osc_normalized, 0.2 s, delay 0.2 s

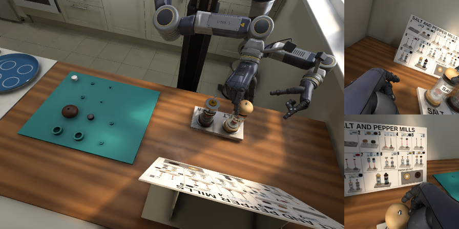R 503 231 1008, 27 38 -88, 81 -58 0, 46, tips 15 5 124, 15 89 125, 6 44 74, -10 41 65, -22 40 59. L 403 391 950, 30 -81 -50, -94 -34 0, 72, tips 15 12 123, 15 -106 124, 6 -44 74, -10 -40 66, -22 -39 59. Base. Camera 928 48 1463, -57 -8 -82, -24 97 7

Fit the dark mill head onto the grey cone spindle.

[0.010, -0.029, 0.190, 0.000, 0.000, 0.000, 0.04, 0.000, 0.000, 0.000, 0.000, 0.000, 0.000, 0.000, 0.000, 0.000, 0.000, 0.000, 0.000, 0.000, 0.000, 0.000, 0.000, 0.000, 0.000, 0.000, 0.000, 0.000, -0.50, 0.000, 0.000, 0.000, 0.000, 0.000, 0.000, 0.000, 0.000, 0.000, 0.000, 0.000, 0.000, 0.000, 0.000, 0.000, 0.000, 0.000, 0.000]
